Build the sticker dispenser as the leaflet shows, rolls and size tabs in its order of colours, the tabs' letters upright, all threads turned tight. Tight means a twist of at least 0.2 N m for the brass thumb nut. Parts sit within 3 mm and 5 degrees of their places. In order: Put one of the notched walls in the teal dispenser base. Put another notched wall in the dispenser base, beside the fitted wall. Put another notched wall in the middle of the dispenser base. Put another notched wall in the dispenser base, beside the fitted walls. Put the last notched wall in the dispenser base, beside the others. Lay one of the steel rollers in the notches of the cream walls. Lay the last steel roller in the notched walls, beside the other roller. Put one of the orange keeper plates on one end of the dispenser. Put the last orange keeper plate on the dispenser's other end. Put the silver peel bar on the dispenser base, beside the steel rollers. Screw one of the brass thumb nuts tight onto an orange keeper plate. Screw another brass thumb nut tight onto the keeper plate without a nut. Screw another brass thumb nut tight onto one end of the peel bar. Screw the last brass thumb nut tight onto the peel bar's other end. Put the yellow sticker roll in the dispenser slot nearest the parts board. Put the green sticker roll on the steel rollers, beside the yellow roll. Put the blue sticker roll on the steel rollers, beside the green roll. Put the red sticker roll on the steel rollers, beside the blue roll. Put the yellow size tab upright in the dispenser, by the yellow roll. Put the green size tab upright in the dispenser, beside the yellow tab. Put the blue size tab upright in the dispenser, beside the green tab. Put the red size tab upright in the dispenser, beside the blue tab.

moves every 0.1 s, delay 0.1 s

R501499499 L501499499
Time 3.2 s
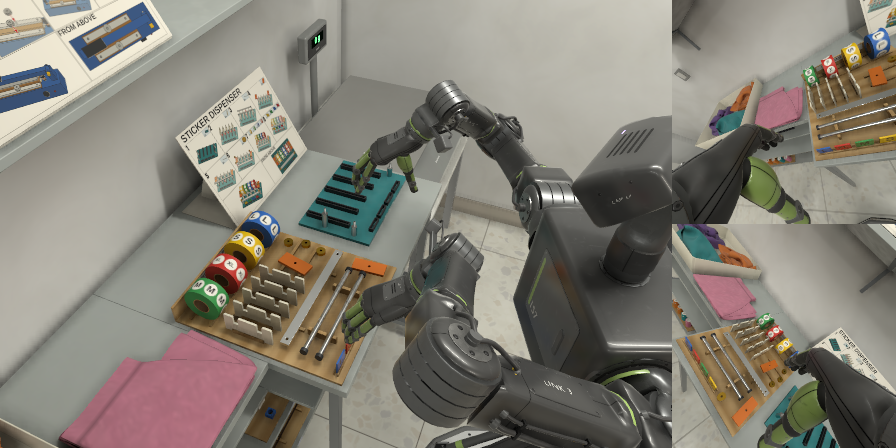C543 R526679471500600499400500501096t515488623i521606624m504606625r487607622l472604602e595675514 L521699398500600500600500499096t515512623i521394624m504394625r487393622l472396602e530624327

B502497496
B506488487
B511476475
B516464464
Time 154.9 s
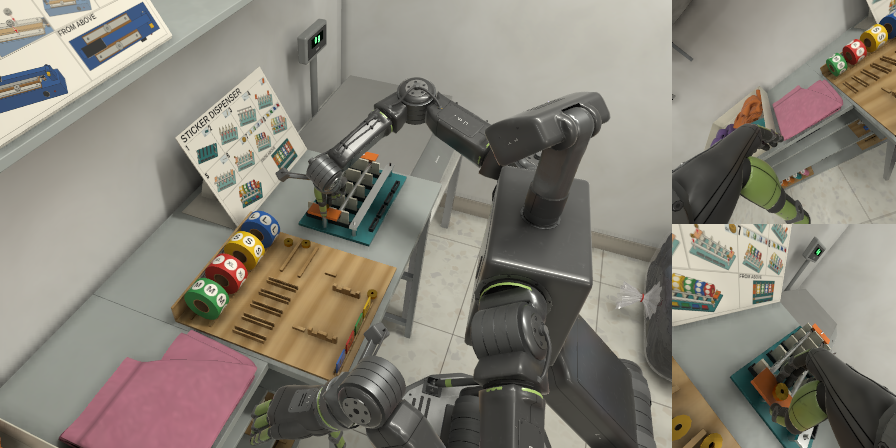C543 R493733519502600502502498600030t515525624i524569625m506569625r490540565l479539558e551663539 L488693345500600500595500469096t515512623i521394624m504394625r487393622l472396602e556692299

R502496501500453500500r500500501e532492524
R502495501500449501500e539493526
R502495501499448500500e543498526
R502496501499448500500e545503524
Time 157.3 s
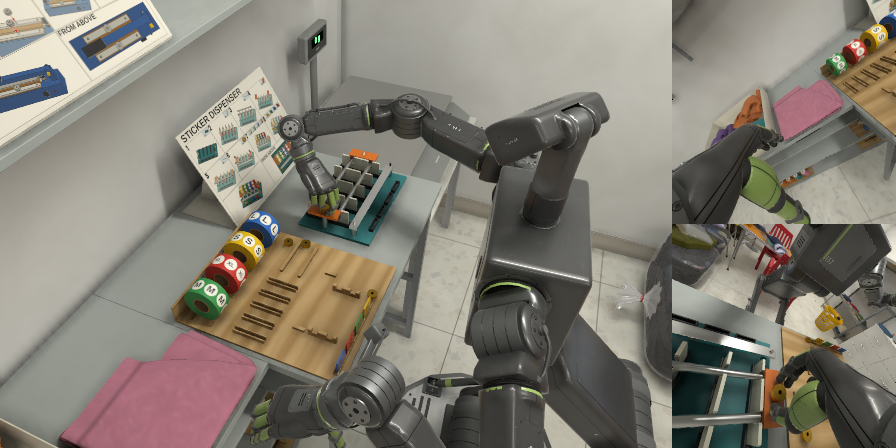C543 R493733519503600501581498442022t515529625i524566626m506566625r490540566l479539560e542674531 L488693345500600500595500469096t515512623i521394624m504394625r487393622l472396602e556692299

R501500502502486500500i500494500m500495500
R501500501501496500500t500503499i500498500m500499500
Rt500508498i499498499m500499499r500500499l500500499
Rt500513497i499496498m500497498r500500497l500500497
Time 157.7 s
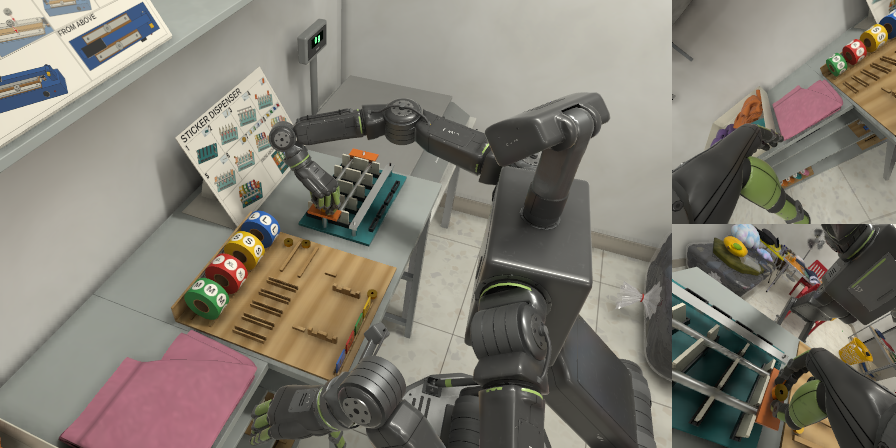C543 R493733520503600502588499452019t516529625i524564626m506564626r490540566l479539560e540674529 L488693345500600500595500469096t515512623i521394624m504394625r487393622l472396602e556692299

Rt500514496i499495498m500496498l501500497
R501499501t500512497i499494498m500495498r500500497
R501499501500506500500r500500497l501501498
R501498501500517500500l501501498
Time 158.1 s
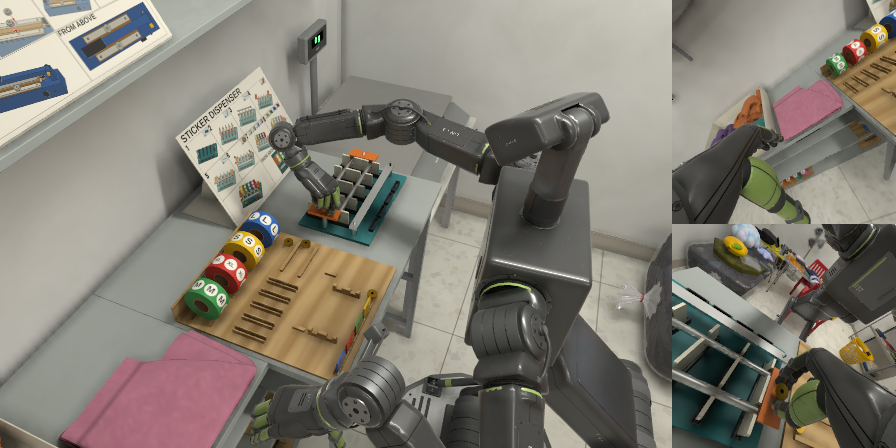C543 R493733520503600502587499451017t516532624i524564625m506564625r490540563l479539557e541674530 L488693345500600500595500469096t515512623i521394624m504394625r487393622l472396602e556692299

R501498501500531501500r500500497l500500498
R501498501500543501500r500500497l500500498e525499527
R501497502500550501500
R501496502500552501500t502511497r500501498l500501498e540495534
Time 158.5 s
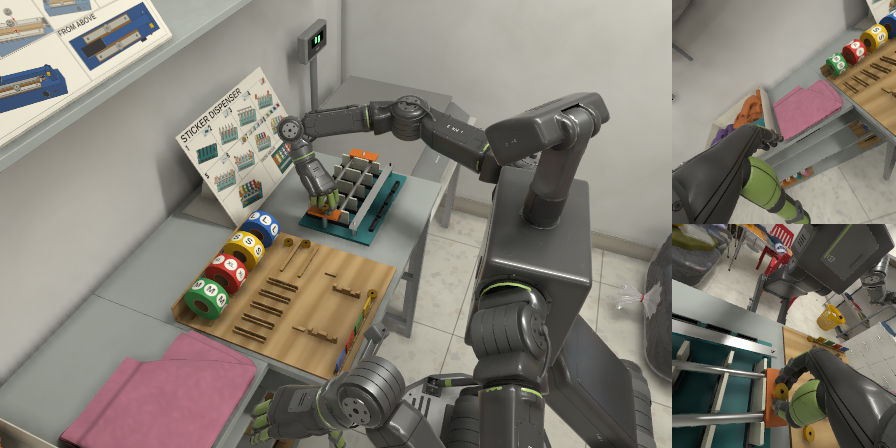C543 R494734520503600503542502409017t514532624i524564625m506565625r490540559l479540553e551674540 L488693345500600500595500469096t515512623i521394624m504394625r487393622l472396602e556692299

R502496501499553501500e545493533
R502495501499552502500e546492529
R501495501500551502500t502510497m500494498r500501498l500501499
R501495501500550502500
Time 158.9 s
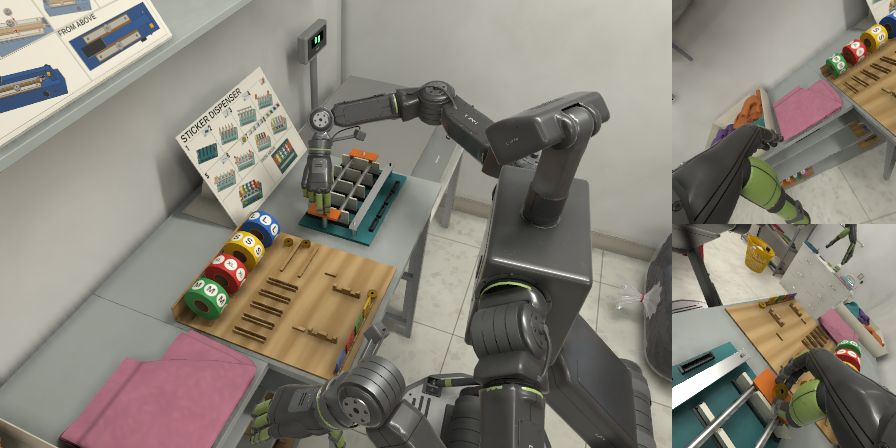C543 R494734520503600503474504403017t515533624i524565625m506565625r490541558l479541552e570671553 L488693345500600500595500469096t515512623i521394624m504394625r487393622l472396602e556692299

R501495500499546502500e534485512
R501495500499539502500i499493498r499502499l500500499e523481506
R501496500500535501500e515480502
R501497499500533500500e509479499
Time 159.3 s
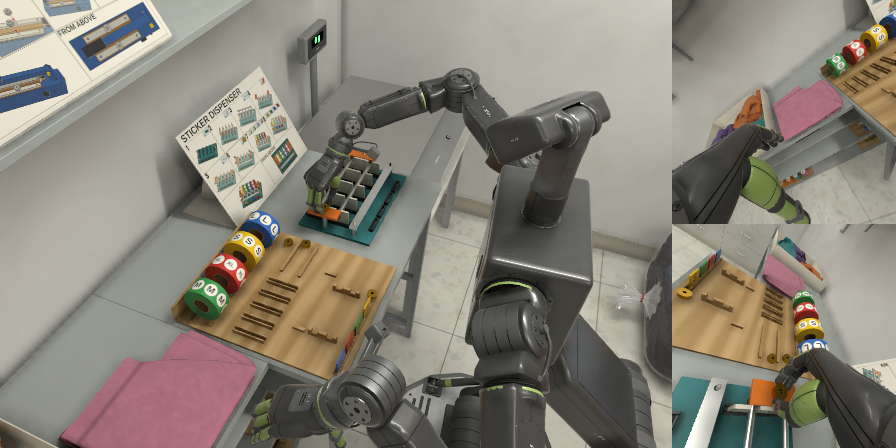C543 R494734520503600503417504445017t515532624i524565625m507564625r490543556l478542551e581664556 L488693345500600500595500469096t515512623i521394624m504394625r487393622l472396602e556692299

R501497499500531500500e505488499
R501497498500530500500e504503502
R501497499499531500500
R502498499500535500500
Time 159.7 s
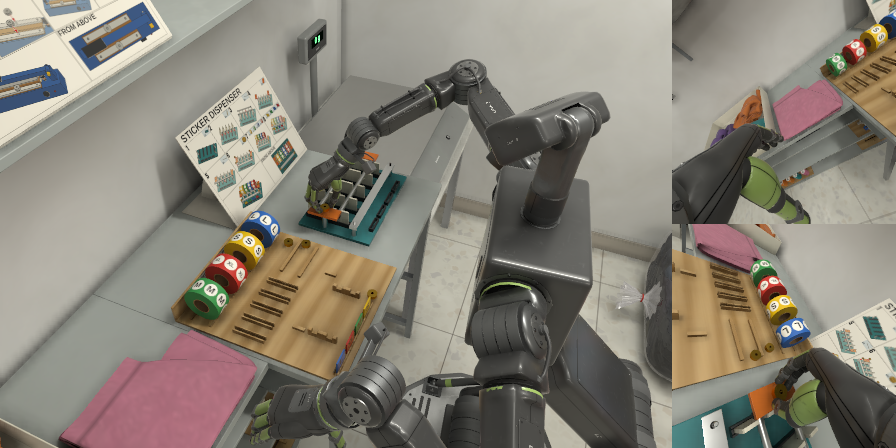C543 R494734520503600502401503483017t514532624i524564625m507564625r490543556l478542551e582663556 L488693345500600500595500469096t515512623i521394624m504394625r487393622l472396602e556692299

R501498499500537500500
R501499499500541500500
R501500499501547500500
R501500499501551500500t504510497m499494497e459493480
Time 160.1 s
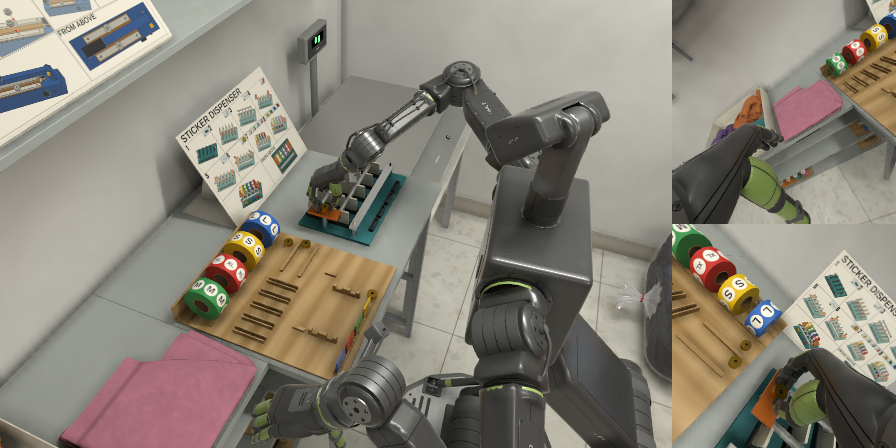C543 R494733520502600502414501550017t514532624i524564625m507564625r490543556l478542551e573662552 L488693345500600500595500469096t515512623i521394624m504394625r487393622l472396602e556692299

R500500499500552500500
R500501500500552499500
R500501500500553499500e459503472
R500501500501549499500
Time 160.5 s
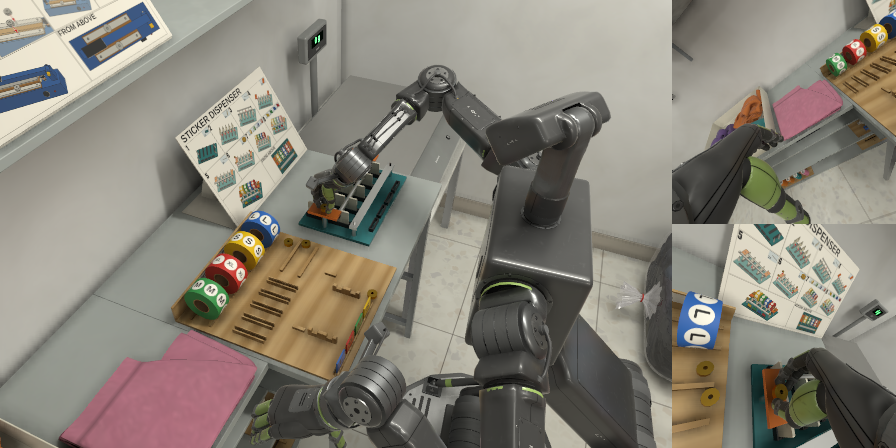C543 R493733520501600501475499597016t515532624i524563625m506563624r490543556l478542551e555661542 L488693345500600500595500469096t515512623i521394624m504394625r487393622l472396602e556692299

R501501500501539499500
R501501501500526499500t502506498i499496499m500497499
R501501501499513498500t500501500i500499500m500499500
R502501501500500498500t500498500i500502500m500502500
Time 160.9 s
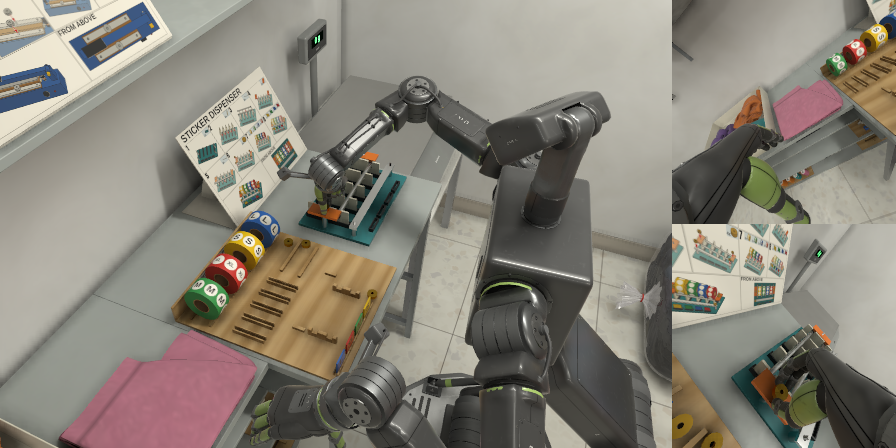C543 R493733520501600502515498599017t515531624i524563625m505563624r490543556l478542551e548664536 L488693345500600500595500469096t515512623i521394624m504394625r487393622l472396602e556692299

R502500501500486499500t500497500i500504500m500504500
R502499501500473500500t500496500i500505500m500505500e515492512
R502498501500460500500i500503500
R502496501500451499500m500501500e533493524
